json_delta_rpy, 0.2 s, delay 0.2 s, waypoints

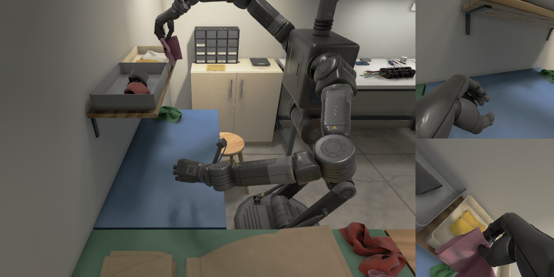R 614 -176 1276, 9 -20 -98, 100 5 8, 0, tips 16 42 122, 20 56 125, 4 56 124, -13 52 122, -28 54 109. L 495 300 931, 6 -73 -68, -97 10 -20, 23, tips 15 -28 124, 21 -66 125, 4 -66 125, -13 -67 121, -28 -68 109. Base. Camera 430 1033 1538, -1 -84 -55, -100 1 0

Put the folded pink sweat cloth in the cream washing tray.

{"right": {"position": {"x": 15.4, "y": 1.3, "z": -9.0}, "rotation": {"roll": 0.0, "pitch": -0.7, "yaw": 0.1}, "thumb": {"thumb_x": 1.0, "thumb_y": 7.9, "thumb_z": -2.9}, "index": {"index_x": -0.3, "index_y": -6.3, "index_z": -2.2}, "middle": {"middle_x": 0.1, "middle_y": -1.7, "middle_z": -0.8}, "ring": {"ring_x": 0.0, "ring_y": 0.9, "ring_z": 0.0}, "little": {"little_x": 0.1, "little_y": 0.9, "little_z": 0.0}}, "left": {"position": {"x": 0.3, "y": 0.4, "z": 0.5}, "grip": 0.23, "thumb": {"thumb_x": 0.1, "thumb_y": 0.1, "thumb_z": 0.0}, "index": {"index_x": 0.0, "index_y": 0.9, "index_z": 0.0}, "middle": {"middle_x": 0.0, "middle_y": -0.1, "middle_z": 0.0}, "ring": {"ring_x": 0.1, "ring_y": 1.7, "ring_z": -0.1}, "little": {"little_x": 0.1, "little_y": 0.8, "little_z": 0.0}}, "base": {"forward": 0.4, "left": 0.0, "turn_left": 0.0}}
